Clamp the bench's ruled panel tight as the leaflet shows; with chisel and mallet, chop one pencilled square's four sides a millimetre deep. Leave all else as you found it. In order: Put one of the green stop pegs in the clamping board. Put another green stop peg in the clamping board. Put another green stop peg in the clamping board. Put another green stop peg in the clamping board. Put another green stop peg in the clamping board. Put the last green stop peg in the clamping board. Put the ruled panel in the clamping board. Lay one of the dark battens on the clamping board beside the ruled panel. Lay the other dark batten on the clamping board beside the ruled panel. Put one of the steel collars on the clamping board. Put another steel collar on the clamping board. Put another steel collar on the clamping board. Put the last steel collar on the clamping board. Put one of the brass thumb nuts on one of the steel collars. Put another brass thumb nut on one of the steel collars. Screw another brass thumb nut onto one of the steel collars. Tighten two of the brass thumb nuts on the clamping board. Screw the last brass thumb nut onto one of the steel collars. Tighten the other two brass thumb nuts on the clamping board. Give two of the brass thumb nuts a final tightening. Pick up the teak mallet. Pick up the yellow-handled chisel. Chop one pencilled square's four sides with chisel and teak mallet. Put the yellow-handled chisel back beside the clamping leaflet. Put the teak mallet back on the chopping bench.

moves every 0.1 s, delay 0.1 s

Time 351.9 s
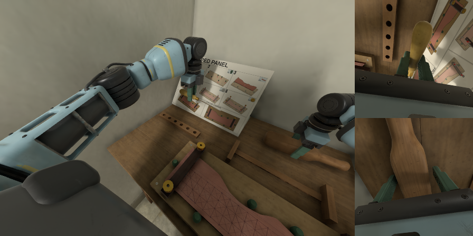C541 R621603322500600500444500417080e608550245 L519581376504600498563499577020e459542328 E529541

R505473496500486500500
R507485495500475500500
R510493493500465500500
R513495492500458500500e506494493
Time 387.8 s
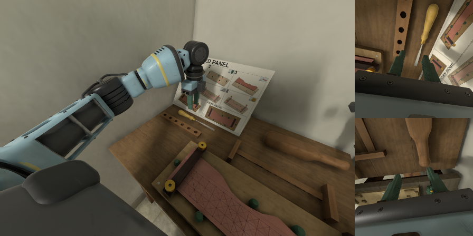C541 R641582299510599494556500583056e621542228 L520582363506600497563499578038e452550330 E529541

hold
hold
hold
L501500499
R500500500
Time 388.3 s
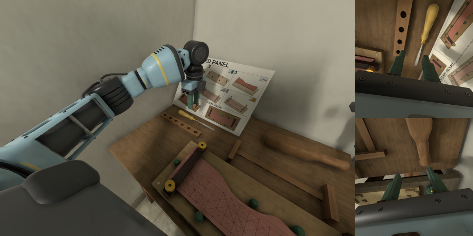C541 R641583298510599493556500583056e621542228 L520582363506600496563499578038e452550330 E529541

hold
hold
hold
hold
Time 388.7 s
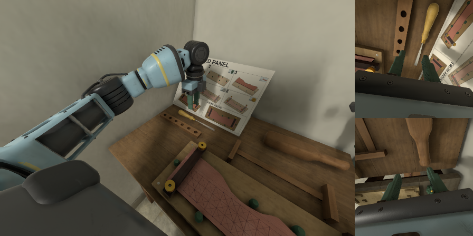C541 R641583298510599493556500583056e621542228 L520582363506600496563499578038e452550330 E529541

hold
hold
hold
hold
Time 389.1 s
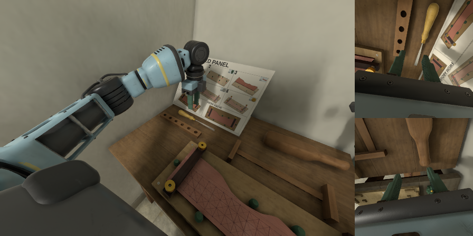C541 R641583298510599493556500583056e621542228 L520582363506600496563499578038e452550330 E529541

done
